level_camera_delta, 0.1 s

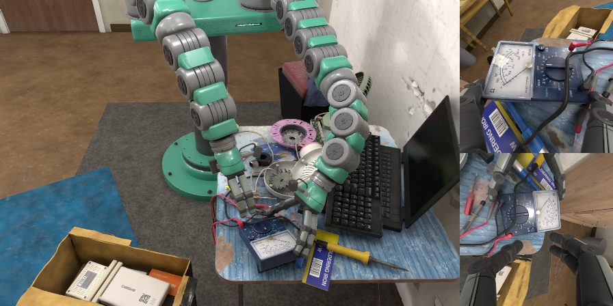R 28 664 579, 28 86 -42, 24 -48 -84, 42, tips 0 -30 146, 12 29 147, -12 29 147. L 134 757 569, -57 71 -43, -33 28 90, 126, tips 0 88 138, 12 -83 142, -12 -84 141. Camera 808, 0 65 76, 100 1 0

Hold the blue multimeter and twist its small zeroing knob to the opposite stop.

R493495503500500500527t500486500i500514500m500514500 L500501500500500500500t500500499i500500499m500500499
